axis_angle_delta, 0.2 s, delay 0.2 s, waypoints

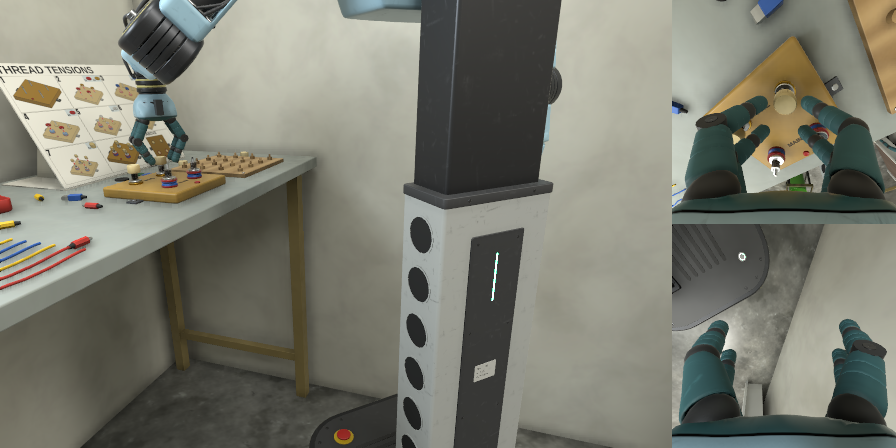R 134 -260 528, 22 -1 -98, 88 -42 20, 112, tips 19 -66 131, 19 66 131, -19 66 131, -19 -66 131. L 409 430 907, 0 -1 -100, 14 -99 1, 34, tips 19 25 131, 19 -25 131, -19 -24 131, -19 25 131. Base. Camera -653 503 1076, 86 -40 -31, -42 -91 -1

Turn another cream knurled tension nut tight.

right position: 0.0 0.0 0.0; rotation: 0.99 -0.10 -0.06 0.8; thumb: 0.0 0.0 0.0; index: 0.0 0.0 0.0; middle: 0.0 0.0 0.0; ring: 0.0 0.0 0.0
left position: 1.2 -1.7 0.0; rotation: 0.00 0.00 1.00 61.7; gripper: 3.4; thumb: 0.0 0.0 0.0; index: 0.0 0.0 0.0; middle: 0.0 0.0 0.0; ring: 0.0 0.0 0.0
base: 0.0 0.0 0.0
